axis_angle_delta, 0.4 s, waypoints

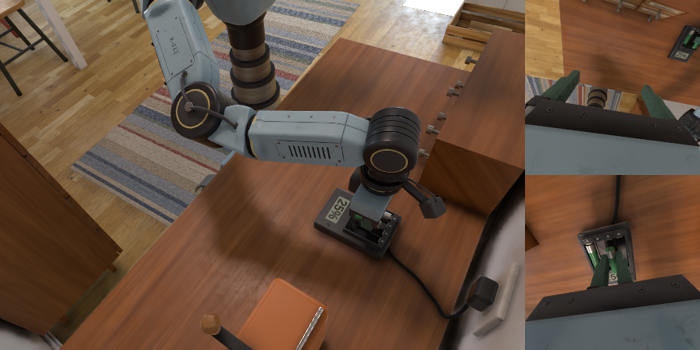R 545 -369 62, -1 1 -100, 1 -100 -1, 14. L 420 -32 340, 0 0 -100, 0 -100 0, 110. Camera 620 -714 640, -41 45 -79, 82 56 -11

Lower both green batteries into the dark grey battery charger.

right position: 0.8 0.1 -1.2; rotation: -0.27 -0.96 -0.08 0.1; gripper: 1.3
left position: 0.0 0.0 0.0
